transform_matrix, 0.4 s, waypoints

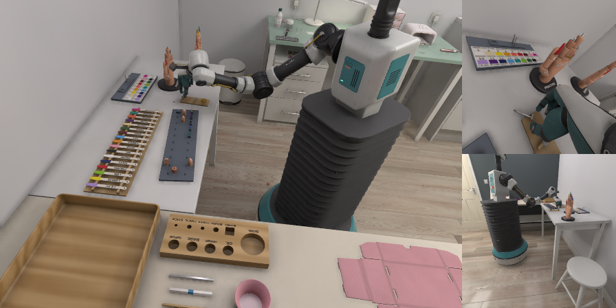R 511 -531 822, 9 0 -100, -6 -100 0, 13, tips 15 27 124, 15 66 126, 6 43 75, -10 40 66, -22 39 59. Base. Camera 996 559 1516, -44 -60 -66, -85 53 8
matrix: 0.994 -0.065 0.092 0.511 -0.065 -0.998 -0.005 -0.531 0.092 -0.001 -0.996 0.822; gripper: 0.013; thumb: 0.015 0.027 0.124; index: 0.015 0.066 0.126; middle: 0.006 0.043 0.075; ring: -0.010 0.040 0.066; little: -0.022 0.039 0.059
base: 0.000 0.000 0.000

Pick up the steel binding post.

matrix: 0.999 -0.039 0.021 0.513 -0.039 -0.999 -0.002 -0.531 0.021 0.001 -1.000 0.818; thumb: 0.015 0.026 0.125; index: 0.015 0.067 0.126; ring: -0.010 0.040 0.065
